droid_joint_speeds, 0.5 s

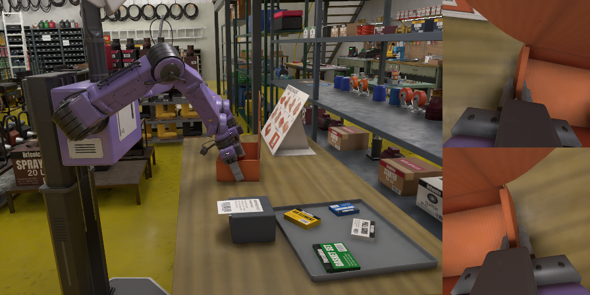R joints 124 -5 42 96 -65 -48 104, 513 19 21, 36 -1 -93, -3 -100 0, 13. L joints 111 61 54 117 -90 -67 78, 522 254 36, 39 -1 -92, -3 -100 0, 14. Torso joints 681. Base. Camera 526 -1191 486, -6 96 -28, 100 5 -3

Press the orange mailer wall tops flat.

[-0.01, 0.00, 0.00, -0.01, 0.01, 0.00, -0.01, 0.96, -0.06, -0.07, -0.05, -0.05, -0.11, 0.03, 0.05, 0.87, 0.000, 0.000, 0.000, 0.000]
